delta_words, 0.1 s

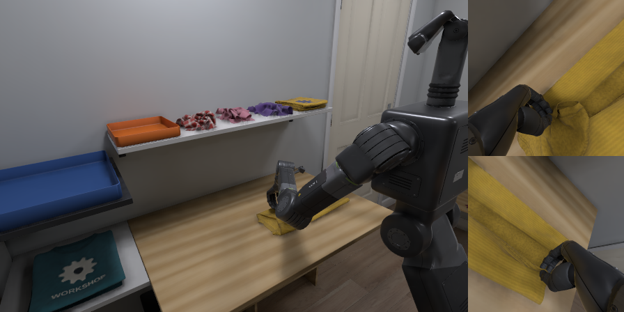R 501 685 1195, 17 95 -25, -54 30 79, 0, tips 16 43 122, 21 57 125, 5 55 124, -13 53 122, -27 55 109. L 195 673 1073, 13 95 -28, 42 -31 -85, 0, tips 15 -43 122, 22 -56 125, 4 -54 124, -13 -51 122, -28 -54 109. Base. Camera 1493, -2 35 94, 100 5 0

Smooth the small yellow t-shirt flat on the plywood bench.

R right 3 down 1 near 4 open 1t501510496i499493497m500498499r500500500l500500500 L right 2 down 2 near 5t501491496i499508497m500501499r500499500l500499500 B500500500
